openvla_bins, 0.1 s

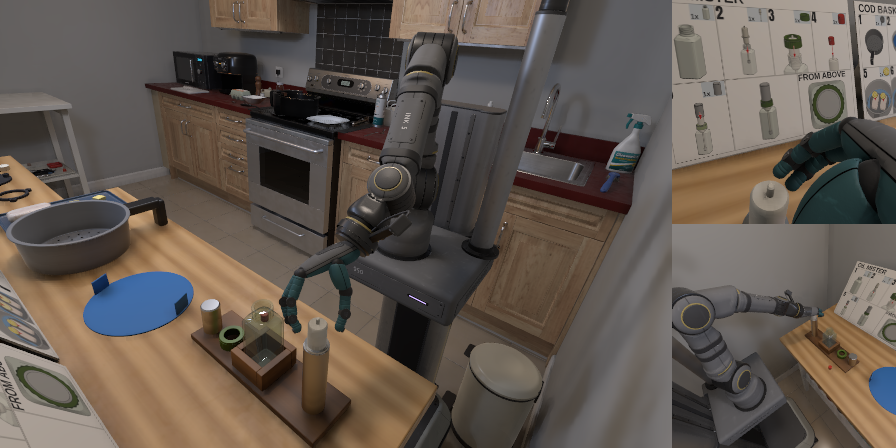R -23 132 463, -1 99 -17, -100 -2 -10, 43, tips 12 11 104, 18 67 105, 4 67 105. Base. Camera 500, 7 -89 -46

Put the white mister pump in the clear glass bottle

128 128 128 128 128 128 139 128 128 128 128 128 128 128 128 128 128 128 128
